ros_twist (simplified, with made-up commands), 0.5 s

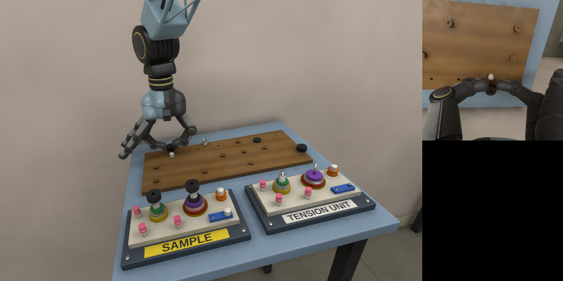R 810 -95 44, 4 4 -100, 55 83 5, 14, tips 0 -20 158, 30 123 158, 0 18 160, -30 124 157. Base. Camera 307 201 382, 64 -59 -50, -71 -70 -8

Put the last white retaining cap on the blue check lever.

twist: {linear: {x: -0.002, y: -0.002, z: -0.015}, angular: {x: 0.00, y: 0.01, z: 0.00}}
gripper: {position: 0.014}
thumb: {thumb_x: 0.000, thumb_y: 0.000, thumb_z: 0.000}
index: {index_x: 0.000, index_y: 0.000, index_z: 0.000}
middle: {middle_x: 0.000, middle_y: 0.000, middle_z: 0.000}
ring: {ring_x: 0.000, ring_y: 0.000, ring_z: 0.000}
cmd_vel: {linear: {x: 0.000, y: 0.000}, angular: {z: 0.000}}
